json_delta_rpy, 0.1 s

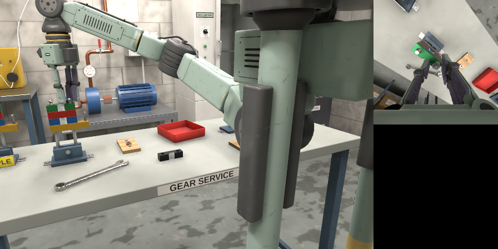R 729 310 200, 0 0 -100, 57 -82 0, 27. Base. Camera -121 381 336, 84 -46 -29, -49 -87 -2

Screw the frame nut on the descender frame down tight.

{"arm": {"grip": 0.00}}
